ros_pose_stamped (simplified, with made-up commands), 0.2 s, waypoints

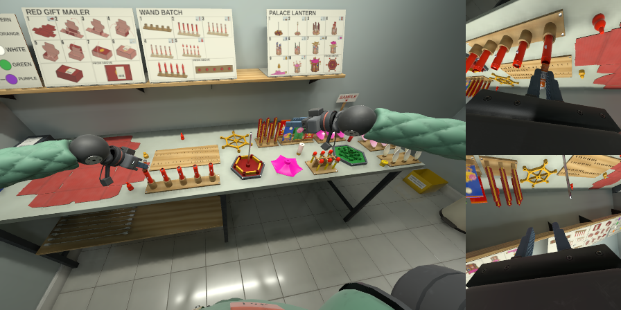R 650 -330 302, 78 46 -42, -51 86 0, 36. L 647 292 151, 47 -27 -84, 49 87 0, 12. Base. Camera 141 -13 616, 74 -11 -66, -15 -99 0
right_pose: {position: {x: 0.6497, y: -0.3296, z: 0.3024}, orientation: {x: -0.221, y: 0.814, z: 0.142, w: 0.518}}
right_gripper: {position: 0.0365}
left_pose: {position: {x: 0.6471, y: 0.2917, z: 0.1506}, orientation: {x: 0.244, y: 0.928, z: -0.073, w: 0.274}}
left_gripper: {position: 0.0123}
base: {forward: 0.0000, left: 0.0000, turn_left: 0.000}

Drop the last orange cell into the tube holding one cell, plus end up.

right_pose: {position: {x: 0.6496, y: -0.3297, z: 0.3025}, orientation: {x: -0.219, y: 0.817, z: 0.141, w: 0.514}}
left_pose: {position: {x: 0.6477, y: 0.2913, z: 0.1462}, orientation: {x: 0.243, y: 0.925, z: -0.074, w: 0.282}}
left_gripper: {position: 0.0000}
base: {forward: 0.0000, left: -0.0001, turn_left: 0.000}
